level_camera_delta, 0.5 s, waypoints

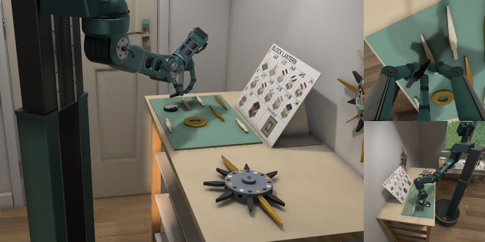R 18 667 1919, 1 100 -1, 79 -1 -61, 19, tips 0 -19 152, 14 8 152, -16 9 152. Base. Camera 742, 1 39 92, 100 -2 0

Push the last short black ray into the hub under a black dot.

R512492492500489501485t500503499i500499499m503499499 B500500501
